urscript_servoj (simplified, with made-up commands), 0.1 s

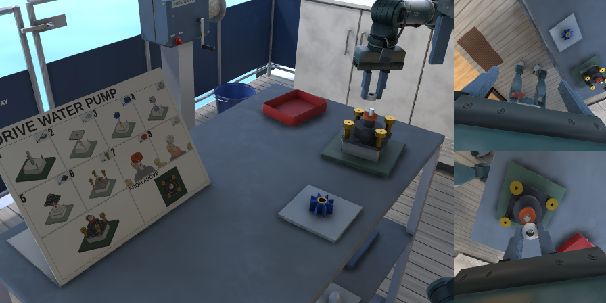R joints 85 73 -74 114 -88 100 -48, 396 -345 1029, 1 -1 -100, 100 -2 1, 26. L joints 120 17 -83 67 -68 115 -123, 472 89 1267, 0 0 -100, 0 -100 0, 110. Torso joints 411. Base. Camera 860 672 1510, -8 -85 -53, -100 9 1
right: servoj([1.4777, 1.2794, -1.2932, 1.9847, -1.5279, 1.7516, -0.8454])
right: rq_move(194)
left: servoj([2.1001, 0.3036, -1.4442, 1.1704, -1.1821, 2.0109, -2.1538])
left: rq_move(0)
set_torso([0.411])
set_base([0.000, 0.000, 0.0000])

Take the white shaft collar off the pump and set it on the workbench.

right: servoj([1.4671, 1.3376, -1.2786, 1.8566, -1.5479, 1.7598, -1.0308])
right: rq_move(255)
left: servoj([2.1000, 0.3031, -1.4443, 1.1694, -1.1823, 2.0110, -2.1544])
set_base([0.000, 0.000, -0.0002])
